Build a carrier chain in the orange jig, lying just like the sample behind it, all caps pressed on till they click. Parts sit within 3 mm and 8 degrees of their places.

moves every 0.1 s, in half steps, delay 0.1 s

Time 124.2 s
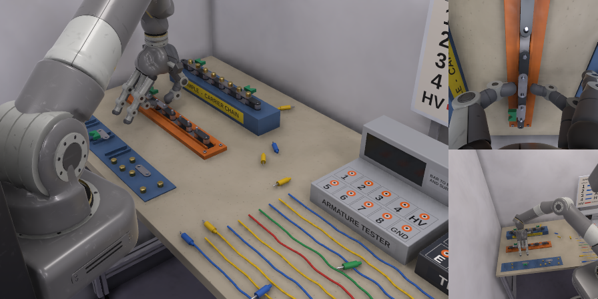C533 R449681578497600499420497440026t500475657i530620661m500524660r470619662e459564493

R497486497500504500500t500488502m500511500r500504497
R490472492500512500500i500502498r500502498
R474472479498530500500r500501499
R460482469498548500500t500496500
R447492459500560500500t500499499
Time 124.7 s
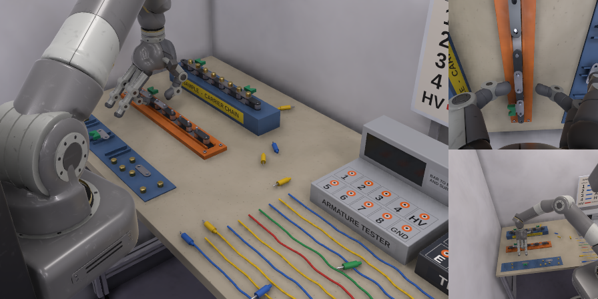C533 R445677575497600499411496454047t500464659i530624657m500534660r470624657e456558490

R442496454500568502500
R441498452499570502500
R442500454499570502500
R442500454499570502500
R441498452500570502500
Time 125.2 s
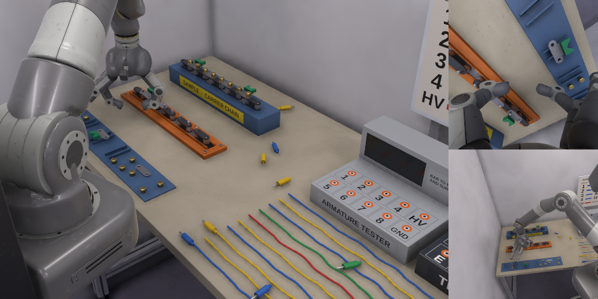C533 R431676564495600501401495510048t500463658i530624657m500535660r470624657e448548485

R439500453500570500500
R442502454498568500500
R445508458500562502500e442476483
R454516464500556502500
R467522473500538500500
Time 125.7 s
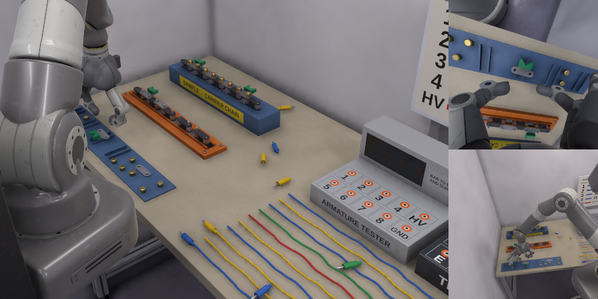C533 R413677550496600505431494572048t500463658i530625657m500535660r470624657e431538479

R482524486500520500500
R492518494
R498506499500502500500
hold
hold
